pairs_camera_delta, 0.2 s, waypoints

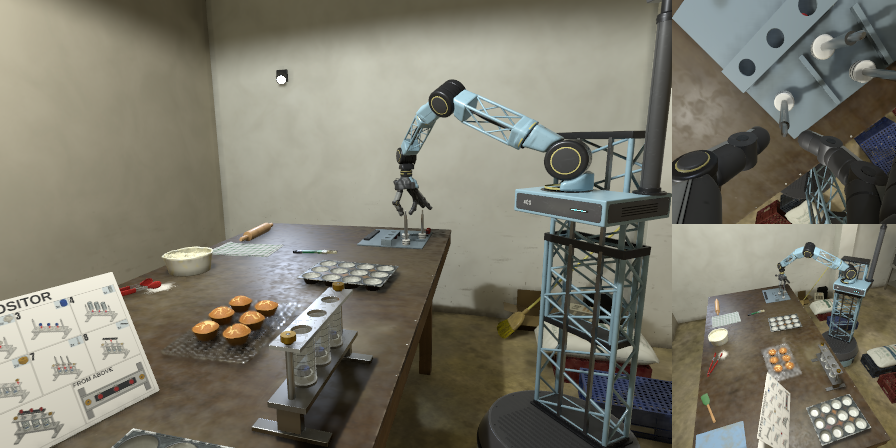R 354 -65 2198, 3 98 20, 91 -11 40, 30, tips 0 -27 176, 30 123 158, 0 26 178, -30 123 159. Base. Camera 566, -3 -98 -20

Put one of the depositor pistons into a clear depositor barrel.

position x=+1 y=+29 z=+5 rotation rx=+0.1 ry=+0.0 rz=+0.1 thumb thumb_x=+0 thumb_y=+0 thumb_z=+0 index index_x=+0 index_y=+2 index_z=-1 middle middle_x=+0 middle_y=+0 middle_z=+0 ring ring_x=+0 ring_y=+3 ring_z=-3 | base forward=+0 left=+0 turn_left=+0.0
